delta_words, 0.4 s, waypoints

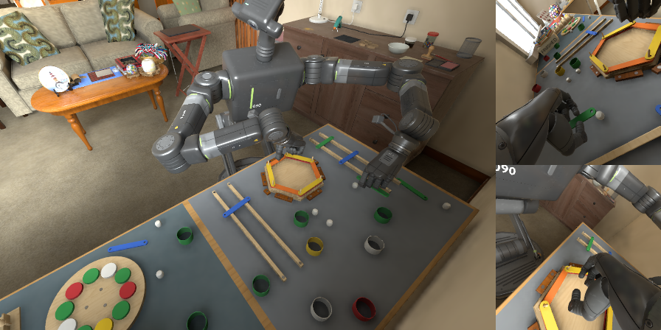R 120 574 622, -3 100 2, 75 1 66, 12, tips 17 27 106, 17 67 108, 7 43 74, -10 40 66, -21 39 59. L 371 592 497, 0 100 0, 81 0 59, 4, tips 18 -33 107, 19 -59 108, 6 -44 64, -10 -41 58, -22 -41 53. Base. Camera 637, -2 70 71, 100 3 0

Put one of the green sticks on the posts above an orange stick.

R left 66 up 29 near 33 tipnear 2 cw 27 tipright 1 open 1t500499500i500500500m500500500r500500500l500500500 L left 122 up 40 away 83 cw 26 close 4t500497499i500503498m500500500r500500500l500500500 B500500500
